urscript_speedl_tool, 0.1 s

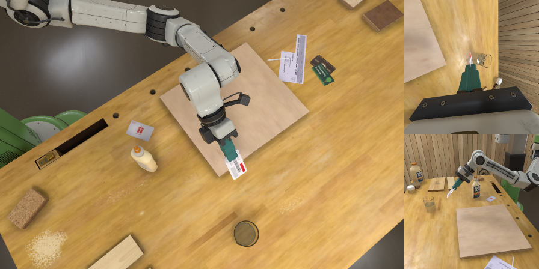R 72 789 220, 38 76 -53, 44 -65 -62, 0. Camera 993, -1 94 33, 100 1 0

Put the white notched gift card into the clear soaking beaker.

speedl(in_tool([-0.121, 0.162, 0.127, 0.10, -0.01, 0.00]), a=5)
rq_move(255)
